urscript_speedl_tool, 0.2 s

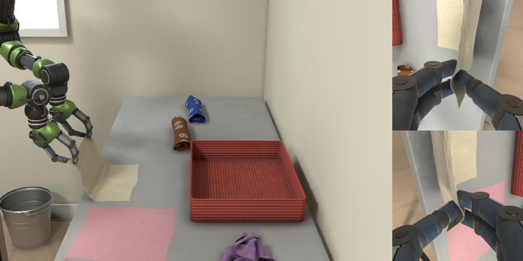R -386 654 1392, 65 76 0, 76 -65 -1, 0, tips 0 -4 146, 12 5 147, -12 6 147. L -386 655 1608, 64 76 -1, -76 64 1, 0, tips 0 4 146, 12 -6 147, -12 -6 147. Base. Camera 1587, 0 37 93, 100 0 0

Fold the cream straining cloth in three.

speedl(in_tool([0.001, 0.002, -0.001, 0.02, -0.02, -0.02]), a=5) # right
rq_move(255) # right
set_thumb([0.000, 0.006, -0.010]) # right
set_index([0.000, -0.010, -0.005]) # right
set_middle([0.000, -0.010, -0.005]) # right
speedl(in_tool([0.000, 0.000, 0.000, 0.00, 0.00, 0.00]), a=5) # left
rq_move(255) # left
set_thumb([0.000, -0.006, -0.006]) # left
set_index([0.000, 0.005, 0.000]) # left
set_middle([0.000, 0.005, 0.000]) # left
set_base([0.000, 0.000, 0.00])
